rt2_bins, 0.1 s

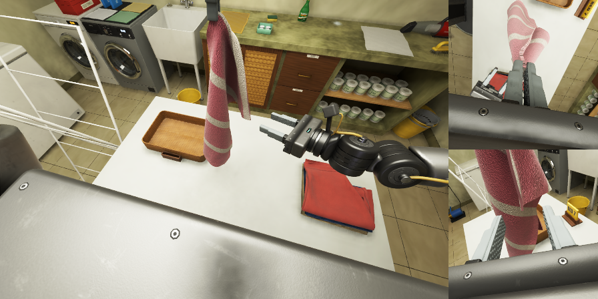R 456 -27 430, 42 88 -20, 90 -43 0, 50. L 495 140 662, 0 0 -100, 100 0 0, 4. Base. Head 15 58. Camera 117 17 790, 51 14 -85, 26 -97 0

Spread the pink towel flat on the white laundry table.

0 131 135 127 128 128 128 139 128 128 128 128 128 128 255 128 128 128 128 128
